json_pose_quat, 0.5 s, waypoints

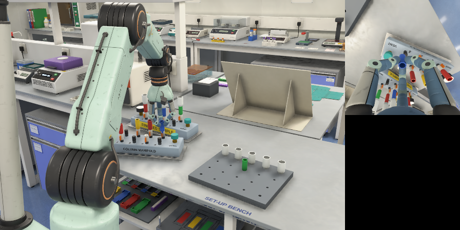R 501 214 148, 1 0 -100, -28 96 0, 11, tips 0 -14 146, 12 7 146, -12 7 147. Base. Camera -403 -520 635, 74 56 -37, 59 -81 -4
{"arm": {"position": [0.501, 0.214, 0.148], "rotation": [0.003, -0.144, 0.990, -0.001], "gripper": 0.011, "thumb": [0.000, -0.014, 0.146], "index": [0.012, 0.007, 0.146], "middle": [-0.012, 0.007, 0.147]}, "base": [0.000, 0.000, 0.000]}

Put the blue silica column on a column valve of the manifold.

{"arm": {"position": [0.484, 0.280, 0.146], "rotation": [0.002, -0.150, 0.989, 0.005], "gripper": 0.000, "thumb": [0.000, 0.001, 0.138], "index": [-0.008, -0.004, 0.133], "middle": [0.008, -0.005, 0.133]}}
